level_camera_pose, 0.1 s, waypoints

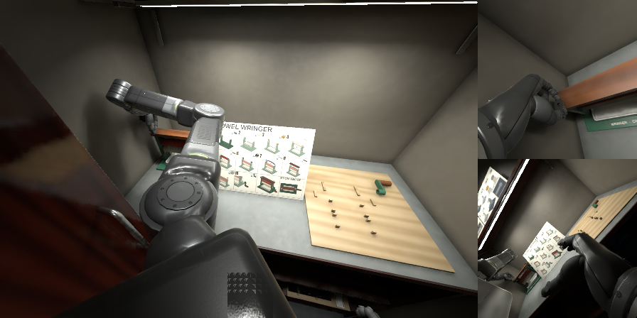R 196 407 -11, -68 -6 73, 73 -3 68, 96, tips 15 -12 123, 21 106 124, 4 106 125, -13 107 122, -28 104 102. L -388 380 639, -9 100 1, 5 1 -100, 11, tips 19 -28 125, 15 -64 125, 7 -45 63, -10 -43 56, -22 -42 51. Base. Head 63 41. Camera 588, 0 66 75, 100 0 0
R549602247432494573573497568096t500500500i500500500m500500500r500500500l500500500 L403595410491600501505501400011t500500500i500500500m500500500r500500500l500500500 B500500500 E500500

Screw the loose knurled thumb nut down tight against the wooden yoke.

L402595410492600502486501401000t495485496i502514496 E497500
